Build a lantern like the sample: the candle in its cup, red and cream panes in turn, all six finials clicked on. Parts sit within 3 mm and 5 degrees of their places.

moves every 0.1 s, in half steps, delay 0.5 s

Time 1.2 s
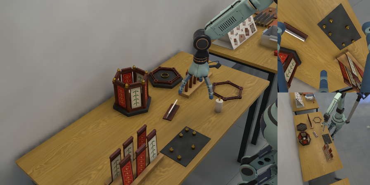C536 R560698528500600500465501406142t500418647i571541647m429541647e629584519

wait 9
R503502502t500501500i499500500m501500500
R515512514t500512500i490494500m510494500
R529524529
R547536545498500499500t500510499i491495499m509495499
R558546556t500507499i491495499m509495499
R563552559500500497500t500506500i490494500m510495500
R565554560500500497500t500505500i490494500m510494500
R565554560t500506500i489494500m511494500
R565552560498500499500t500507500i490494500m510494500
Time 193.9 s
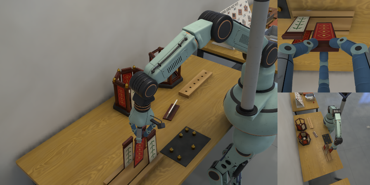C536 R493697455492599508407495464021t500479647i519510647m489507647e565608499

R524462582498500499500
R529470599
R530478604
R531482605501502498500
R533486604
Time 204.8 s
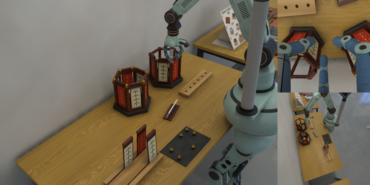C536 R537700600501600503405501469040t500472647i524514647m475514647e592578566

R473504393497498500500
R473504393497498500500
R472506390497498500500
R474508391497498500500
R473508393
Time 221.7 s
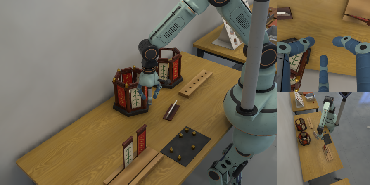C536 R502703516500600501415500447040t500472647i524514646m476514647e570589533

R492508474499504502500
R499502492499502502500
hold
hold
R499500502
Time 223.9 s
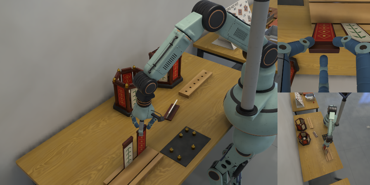C536 R494719484492599507407495463040t500472647i524514646m476514647e561604513

Ri495497500m507496500
Rm509495498
Rm509495497
Rm509495497
Rm509495497
R500500500t500501499m509495497
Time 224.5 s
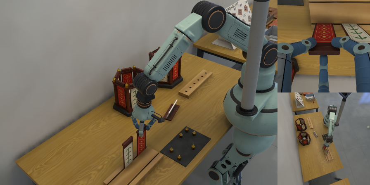C536 R494719484492599508407495463031t500477647i521512647m479512648e561605512

Rt500502499i499500500m510495496
Ri498501500
Rt500503499i497501500
Rt500504499
R500498500i496501500
R500488500
R500474500
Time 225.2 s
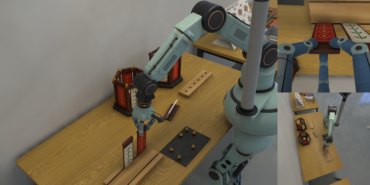C536 R494719485492599508407495463021t500479647i519510647m488507646e561605512

R500448500
R500424503500502500500
R504408515500504500500
R507400530498506499500
R511404548498508499500
R514414562501510498500
R516424576501512498500
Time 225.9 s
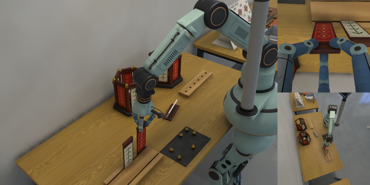C536 R494711485492599508407495463021t500479647i519511648m489507647e563602513

R517434585500514497500
R519442592500516497500
R520450594501518498500
R520458597501518498500
R522464598500518500500
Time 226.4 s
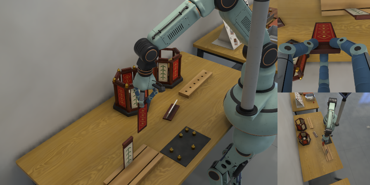C536 R497686496492599508405495470021t500480647i519511648m489507647e573589522

R522466601500518500500
R523470604500518497500
R521474605500518497500
R520478604501518498500
R521480605501518498500
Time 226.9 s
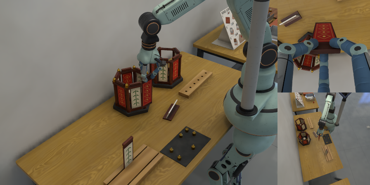C536 R503672522495600508401496485021t500480647i519511648m489507647e584579535

R524484605501518498500
R523486607500518500500
R523488607500518500500
R523488607501520498500
R523490607501520498500
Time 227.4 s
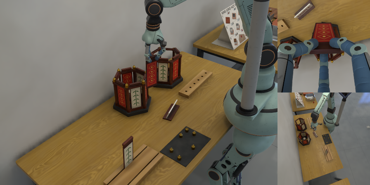C536 R509665551497600507400497502021t500480647i519511648m489507647e593575545

R522494608498518499500
R520496607500518500500
R522498608501518498500
R523498607501518498500
R523502607500520500500
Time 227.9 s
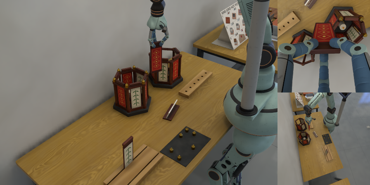C536 R516661580499600507402497520021t500480647i519511648m489507647e597573553

R522502608500520500500
R523504607500518500500
R522506608501518498500
R522510608501518498500
R522512608500518500500
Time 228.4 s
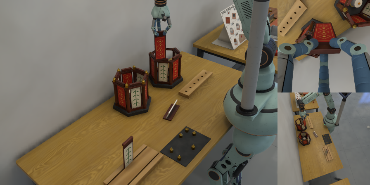C536 R522660609500600505407498536021t500480647i519511648m489507647e595576562

R524514605500518500500
R524518605500518500500
R521524603500518500500
R520528594500516500500
R514530568502512501500
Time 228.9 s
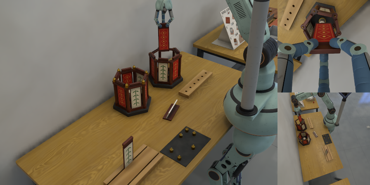C536 R528662638502600504415500552021t500480647i519511648m489507647e591583576

R507528540502508501500
R502516517
R500506503
hold
hold
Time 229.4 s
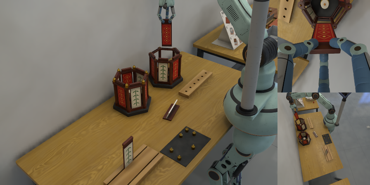C536 R535668665502600502424500565021t500480647i519511648m489507647e587596594

hold
hold
hold
hold
hold
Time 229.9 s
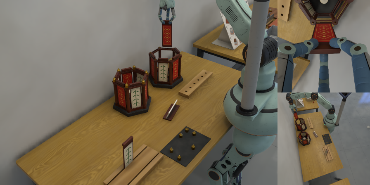C536 R535671668502600502426500567021t500480647i519511648m489507647e587599598

R503504500499500502500
R506510502499502504500
R503508502499502504500
hold
hold
R499500502
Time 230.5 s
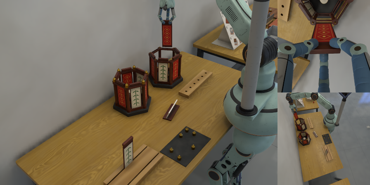C536 R535671668502600502426500567021t500480647i519511648m489507647e587599598

hold
R499500502
R500502500
R500504500
R500506500
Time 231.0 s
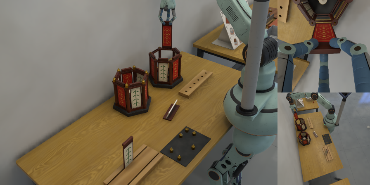C536 R536673669499600502426498567021t500480647i519511648m489507647e588599598

R500510500
R500514500
R500510500
hold
hold
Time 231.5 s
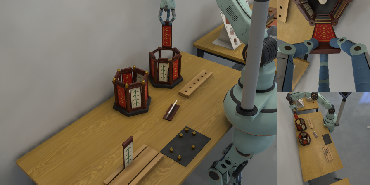C536 R536673669499600502426498567021t500480647i519511648m489507647e587599598

R500518500
R500540500
R500560500
R500574500
R500582500
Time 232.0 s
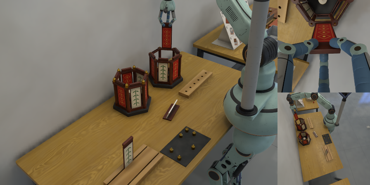C536 R535676669499600502426498567021t500480647i519511648m489507647e587600598

R502582501
R503580500
R501570498t500499500i499500498
R500552500i500500498
R500534500t500499500i500501498
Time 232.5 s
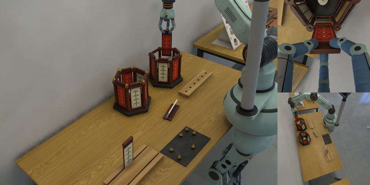C536 R535690669500600502426498567021t500480647i519511648m489507647e586602600

R500516500i497502498
Rt500502499i495504498
Rt500503499i493504499
hold
R500500500
